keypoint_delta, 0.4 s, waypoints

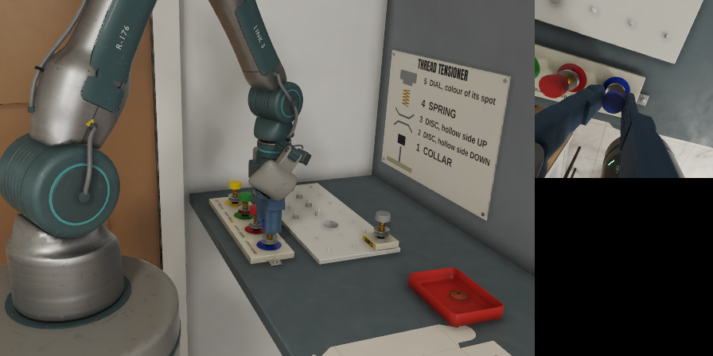R 20 456 1009, 0 100 -1, 34 -1 -94, 28. Base. Camera 517, 1 33 94, 100 -2 0

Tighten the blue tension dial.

R488500502528500473475501528 B500500500
